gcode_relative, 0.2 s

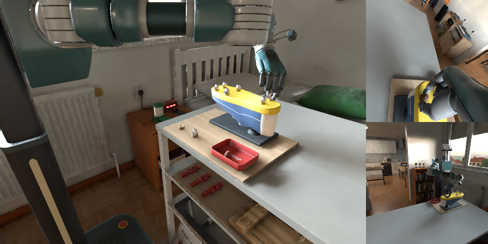R 566 -336 159, 1 0 -100, -53 -85 0, 5, tips 15 32 124, 16 60 125, 7 44 74, -10 40 66, -21 39 59. Base. Camera -50 -673 397, 54 71 -45, 79 -62 -4

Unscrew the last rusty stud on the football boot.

G91 G1 X0.5 Y-0.4 Z-0.2 A0.0 B0.0 C3.3 S0.0
M100 (thumb) 1.2 12.5 -7.3
M100 (index) 2.5 -13.2 -7.4
M100 (middle) 0.0 0.0 -1.0
M100 (ring) 0.0 -1.0 -1.0
M100 (little) 1.0 -1.0 -1.0
